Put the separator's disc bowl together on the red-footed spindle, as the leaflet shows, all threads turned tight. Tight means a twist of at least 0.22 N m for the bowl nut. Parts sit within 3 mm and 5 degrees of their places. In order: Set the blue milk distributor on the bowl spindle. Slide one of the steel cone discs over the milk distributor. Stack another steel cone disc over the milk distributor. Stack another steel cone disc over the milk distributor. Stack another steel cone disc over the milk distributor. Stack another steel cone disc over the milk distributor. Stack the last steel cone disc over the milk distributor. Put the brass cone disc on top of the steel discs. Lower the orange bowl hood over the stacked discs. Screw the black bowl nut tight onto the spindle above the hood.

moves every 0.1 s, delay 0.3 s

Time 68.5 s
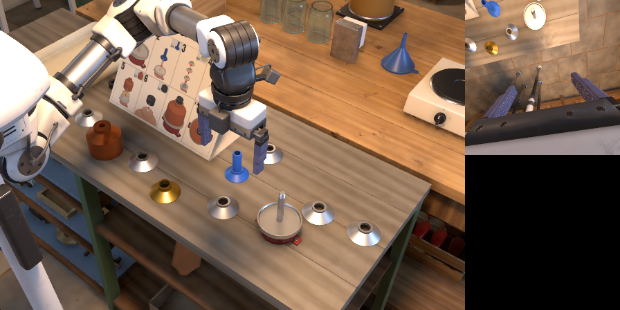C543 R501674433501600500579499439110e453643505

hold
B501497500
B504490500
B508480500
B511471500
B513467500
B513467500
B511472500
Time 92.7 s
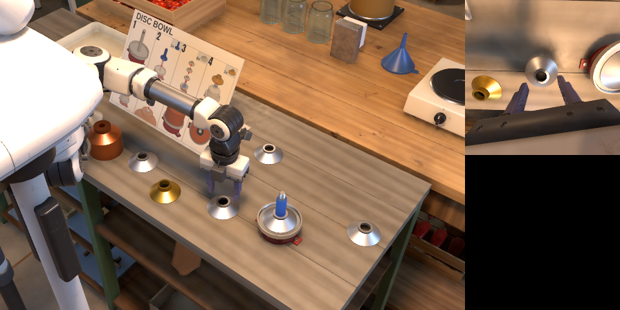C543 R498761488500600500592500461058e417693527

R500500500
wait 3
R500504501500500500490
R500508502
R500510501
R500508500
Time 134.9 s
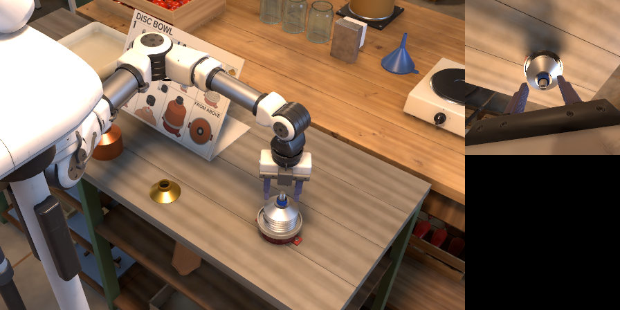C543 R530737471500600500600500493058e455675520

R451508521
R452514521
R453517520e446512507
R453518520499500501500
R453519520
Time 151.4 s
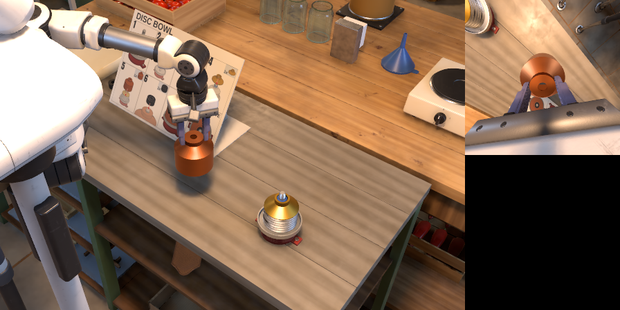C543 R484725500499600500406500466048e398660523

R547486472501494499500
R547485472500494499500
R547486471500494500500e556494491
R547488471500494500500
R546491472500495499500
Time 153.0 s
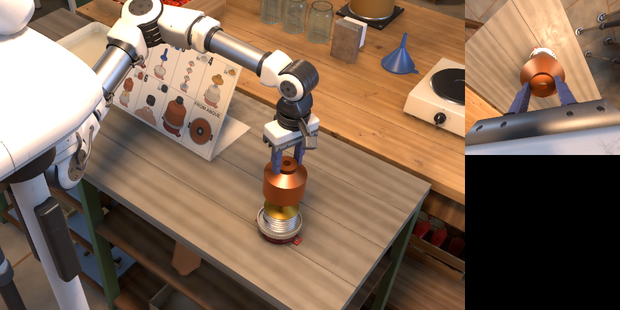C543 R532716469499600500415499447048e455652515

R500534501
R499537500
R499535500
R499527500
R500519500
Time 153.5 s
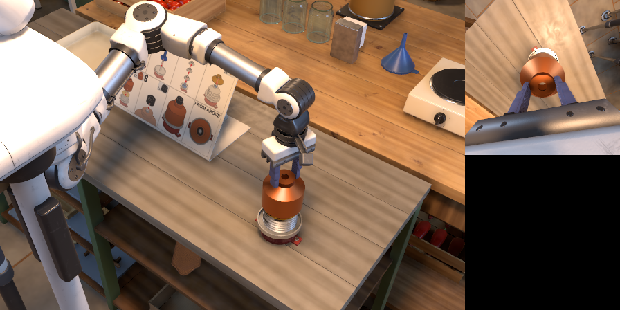C543 R532731470500600501415501447048e457659516

R500513500
R500511500
R500506500
R500501500
hold
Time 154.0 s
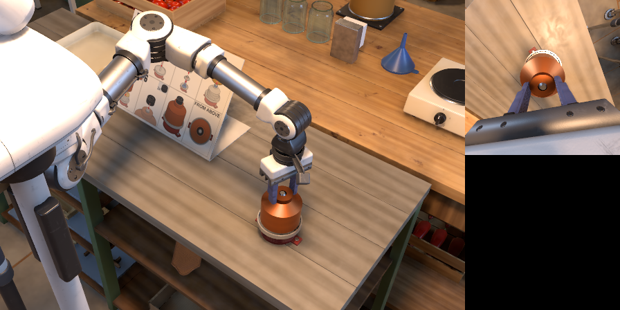C543 R532742470500600500415501447048e458664517

hold
R500500500
R500501500
hold
hold
R500502500500500500522
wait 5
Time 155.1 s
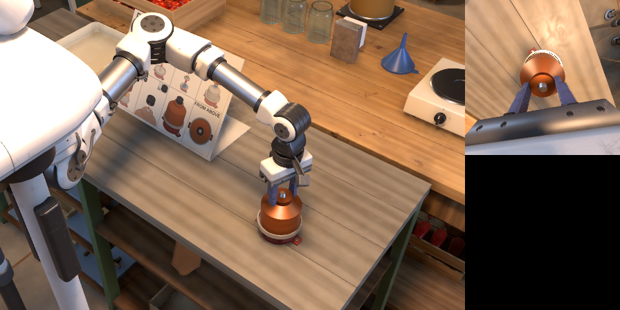C543 R532742470500600500415500447053e458664517

R499495501
R499488502
R493483509e487494505
R482483520500499500500
R472487531499498500500
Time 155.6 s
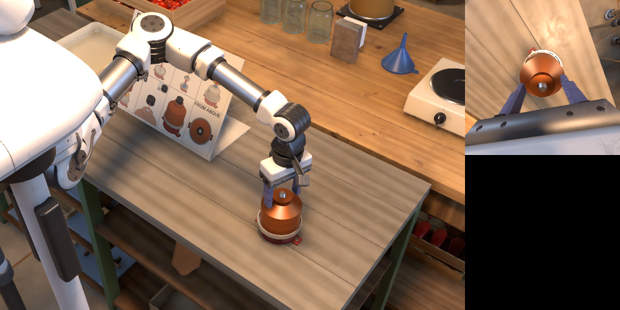C543 R532740470500600500415501447070e458663517

R467492537498497499500
R465497540498496499500
R465499540498496499500
R465501540498496499500
R465502540499496500500e450505505
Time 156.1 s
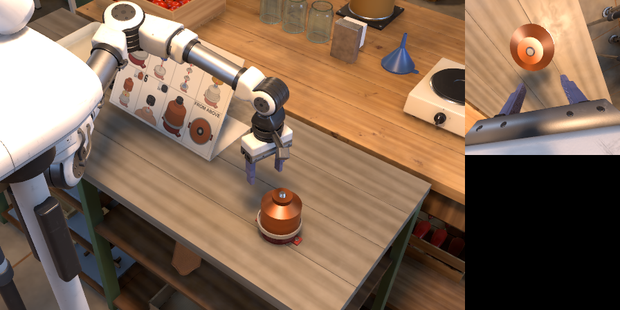C543 R518735486502600499417501444070e437660524

R465502540499496500500
R465501540498497499500
R465501540498497499500
R465502541499496499500
R465502541499496499500
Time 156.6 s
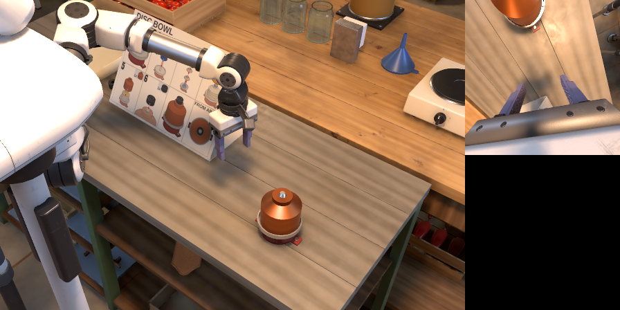C543 R500735507504600496421500438070e411662526

R465502540499496499500
R466502539499496499500
R467502537499497499500
R473502531499497500500e477507493
R481502522499498500500
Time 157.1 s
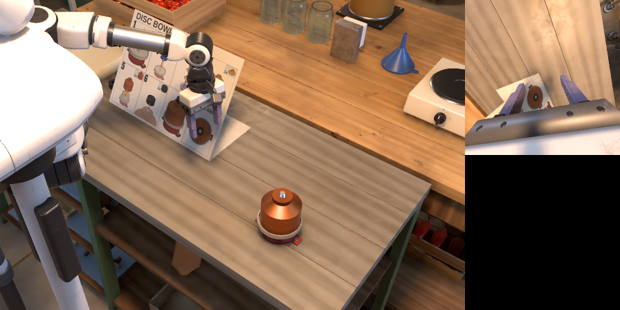C543 R482736528507600494426501433070e390664522

R489501513
hold
hold
hold
hold
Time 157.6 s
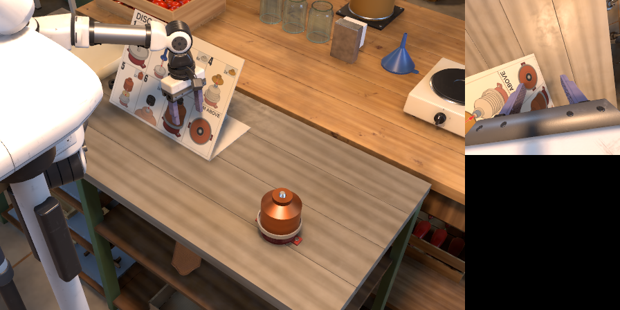C543 R473737539508599493428500431070e383666520

hold
R500500500 B500504500
B500512500
B500520500
B500528500
B501533500
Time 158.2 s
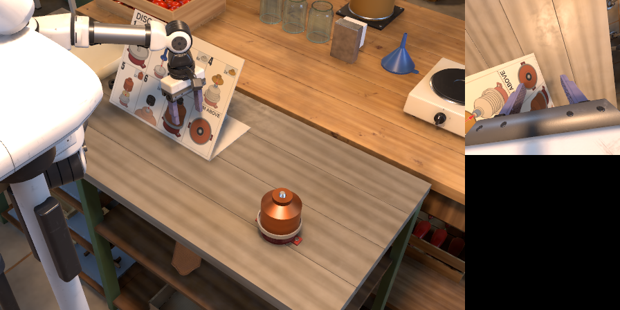C543 R473737539507599493428500431070e381666521

B501537500
B500539500
B500539499
B500536499
B501532500
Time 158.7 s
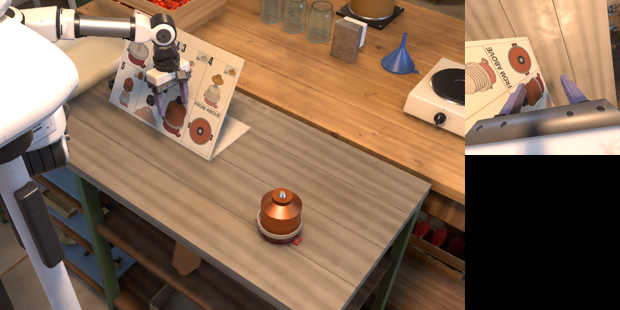C543 R460737550507599493428500431070e368666532

B500526500
B500519500
B500510500
hold
hold
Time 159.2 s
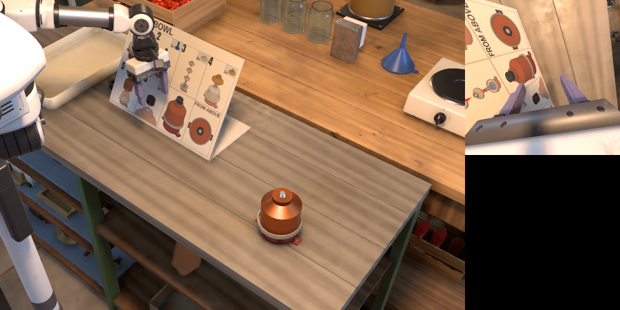C543 R447737560507599493428500431070e356666541

hold
hold
hold
hold
hold
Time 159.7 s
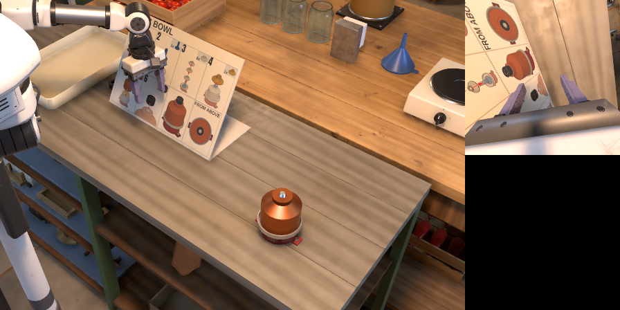C543 R446737561507599493428500431070e355666542

R493500505500500500488
R484501512
R472503522499499500500
R464504529499498500500
R459505533499497499500
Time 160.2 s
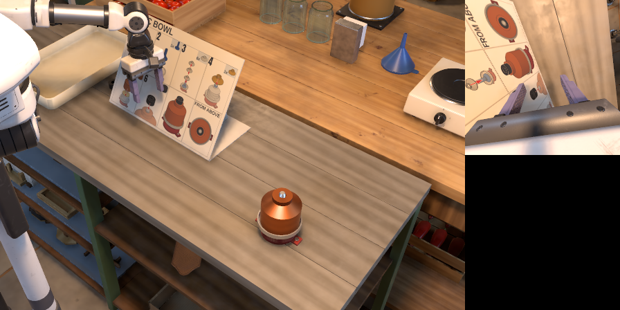C543 R443737563507599493428500431070e353666541

R457506535499497499500
R456508537499497499500
R457509537499497499500
R457510537499497499500
R459511538500497499500
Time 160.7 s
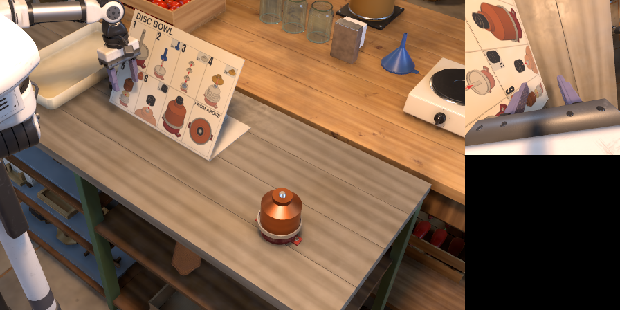C543 R422740581509599491431500428058e343670536

R461513541500497500500
R468516543500497500500
R484521544499497499500
R500525544500497499500
R516530538500498500500
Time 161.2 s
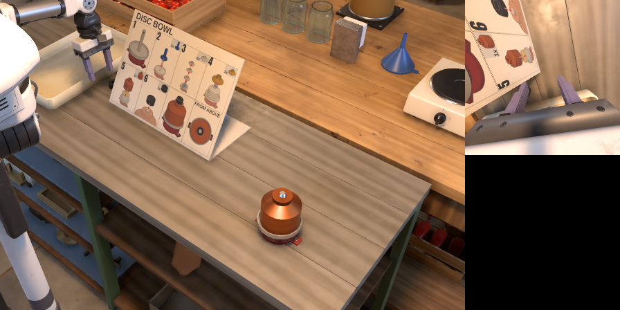C543 R401746602512599490435500424058e342676536

R524532529500498500500
R520529518
R510522509
R504512503
hold
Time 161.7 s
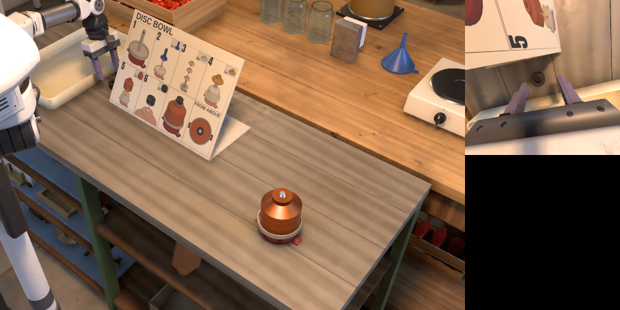C543 R407761619514598488438499422058e362687545

hold
R501500501
hold
hold
hold
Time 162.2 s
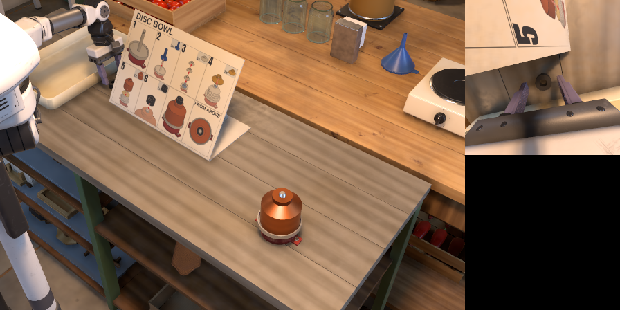C543 R408764620513598489438500421058e363689546

R499506500501500500490
R498513500
R499516500
R500513500
R500508500
hold
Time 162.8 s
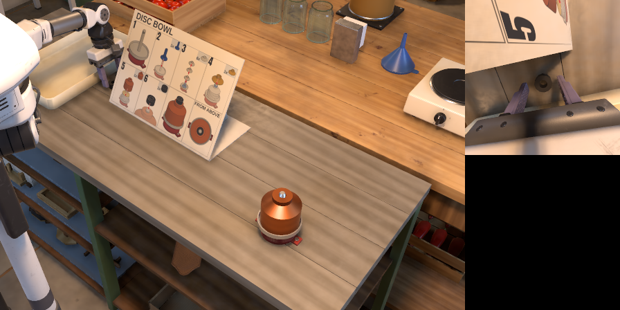C543 R407768620514599490438500421055e364691546

hold
R500499500500500500472
hold
R500500500
hold
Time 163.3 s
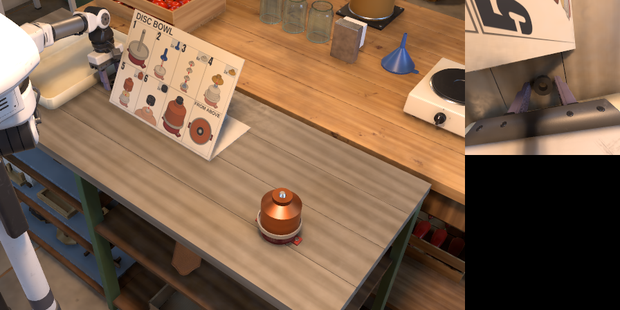C543 R407770620513599490438500421035e364692546

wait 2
R500491500
R500480500
R500465500500501500500
R500455500499503500500
R500446500499505499500
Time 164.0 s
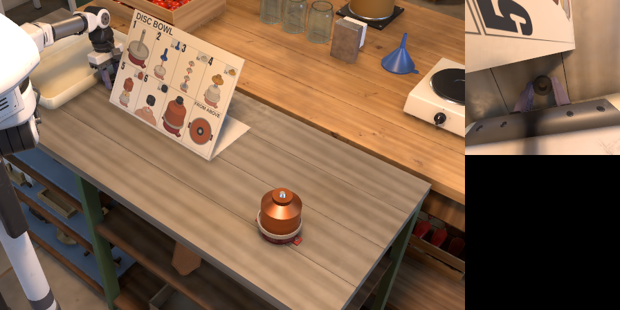C543 R408768620513599490438500421034e363690546

R501444499500506499500
R504444494500506500500
R508447487500506500500
R516456476499505500500e488478493
R523467466499505500500e485484492
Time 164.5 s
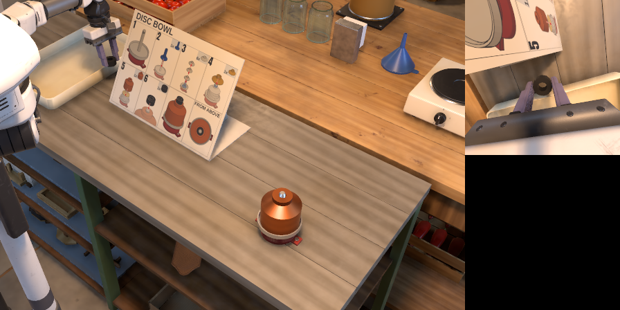C543 R408743620513599489433501426034e360676545

R528480459499506500500
R531490455499506500500
R532499453499506500500
R532504452500505499500
R533505452500505499500
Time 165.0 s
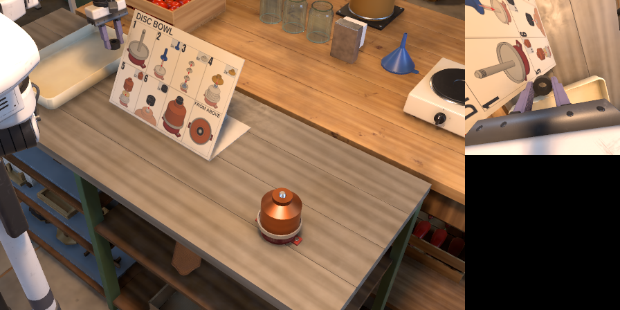C543 R418724603511599488425500434034e353667541

R533505452499506500500
R533505453499506500500
R533505453499506500500
R534504453499506499500
R534504454500505499500
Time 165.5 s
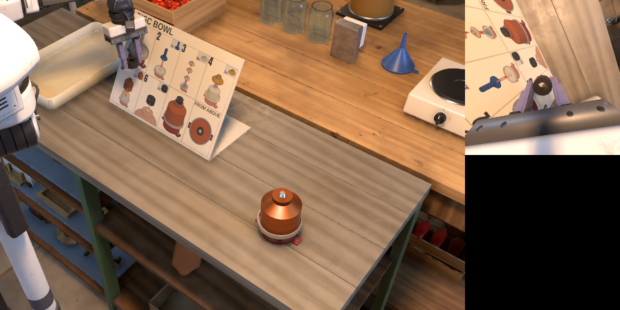C543 R435726578510599487419500442034e352665540

R534505455500505500500
R535504455500506500500
R536504455499506500500e528502510
R536504456499506500500e531503510
R537504456500506500500e535500509
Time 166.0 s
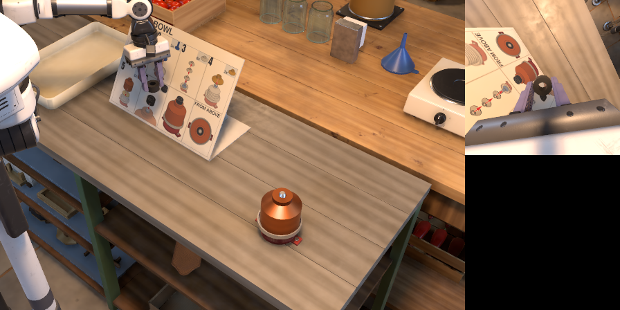C543 R452728554508599486413500450034e361663544

R537503457500505500500e539499508
R538503457500505500500
R539503458500506499500
R539502459500506499500
R539501459500506500500
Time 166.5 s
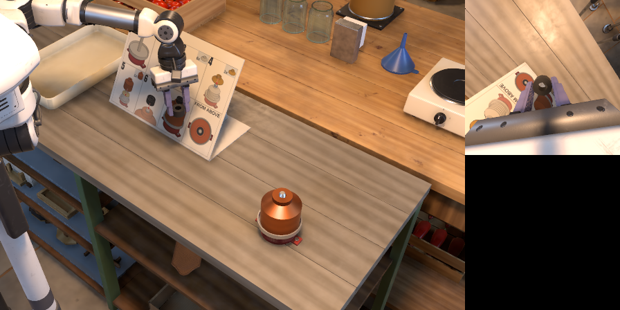C543 R471730530506599484409500459034e381663548

R540501459500506500500
R540501459500505499500
R541500460500505499500
R541500461500506500500e552505487
R541500461500506500500e551506484
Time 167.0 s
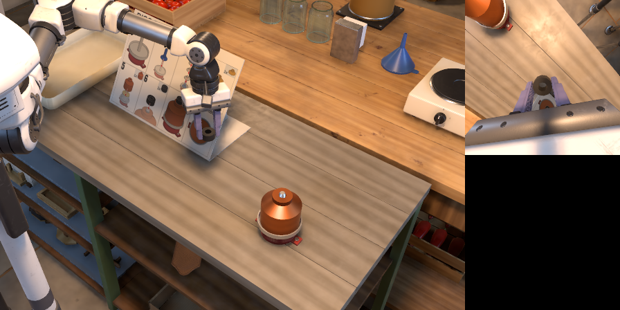C543 R492731508505599484405500470034e407663547

R541500460500505499500e550505480
R541499460500505499500
R541500461500506500500
R540501463500506500500
R536502466500505499500
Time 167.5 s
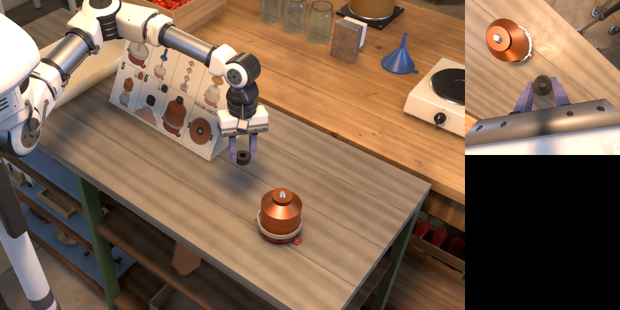C543 R513731487503599483402500479034e435665537

R527503474500503499500
R518504483500502499500
R509503492
R503501497
hold
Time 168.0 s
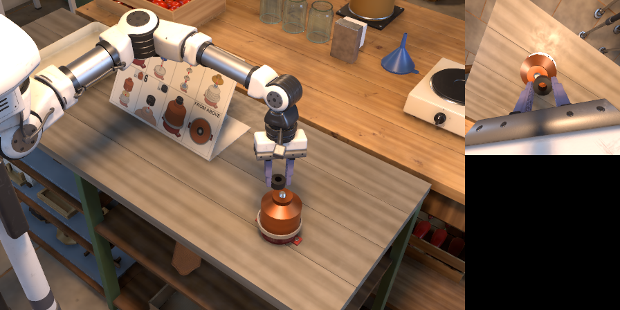C543 R531732470502599483401500488034e453668524

hold
hold
R500505501
R499510501
R499510500
R499507500
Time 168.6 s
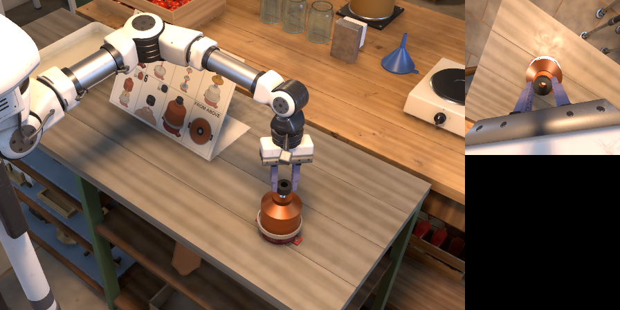C543 R532733469502598483401500488034e453668523

R501504500500500500500
hold
hold
R500503500500508500500
R500502500500515500500
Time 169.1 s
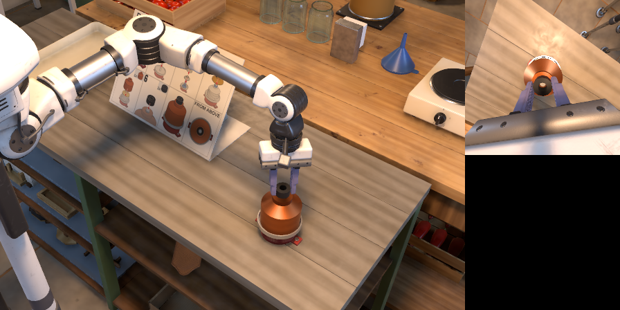C543 R532736469502599483401500488034e453669523

R500502500500519500500
R500502500500520500500
R500501500500520501500
R500501500500518501514
R500501500500511501500
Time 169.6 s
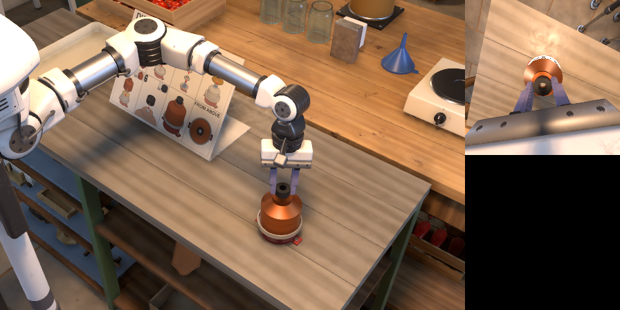C543 R532736469499599483400500509034e455670522

R500501500500505500500
hold
R500501500
hold
hold
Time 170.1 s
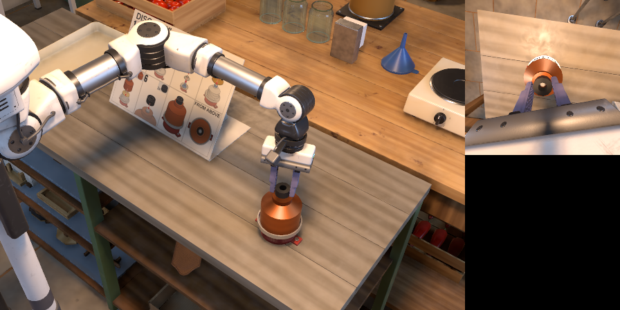C543 R532736469495599484405500530048e456671521

R500499501504500499500
R501499502509500498500
R501498501512500497500
R501499501511500496500
R500499501507500497500
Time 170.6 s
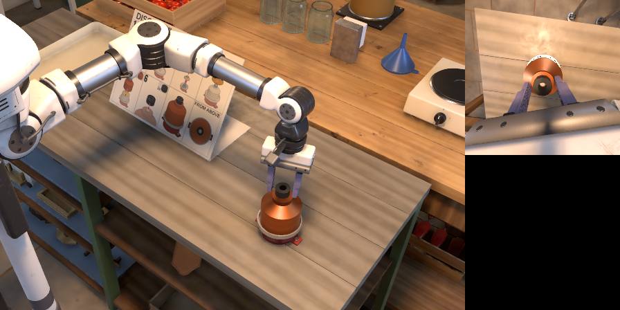C543 R532736470496599490405500530048e457669520

hold
hold
hold
R501501500500500501497
hold
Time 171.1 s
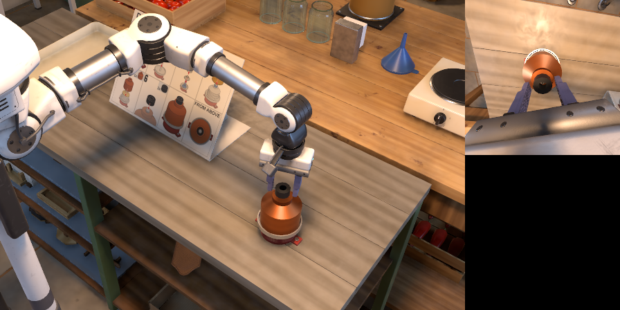C543 R532736470500600501405500530048e457665519

R500501500500492500500
R499500500500478499500
R499500500500475499475
R500500500500486500500
R501500500500496500500
hold
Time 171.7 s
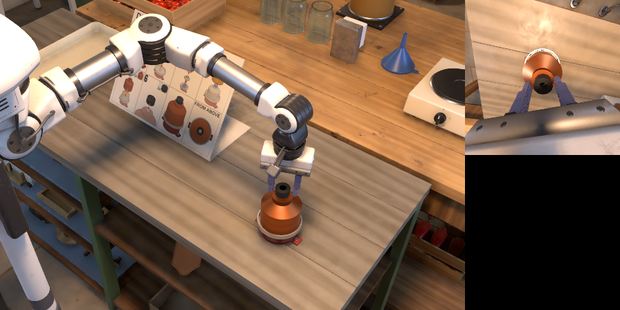C543 R532736470500600501401500511039e457665518

R501500500500512500500
R501500500499533500500
R501500500499549501500
R501500500500554501500
R501501500500555501500
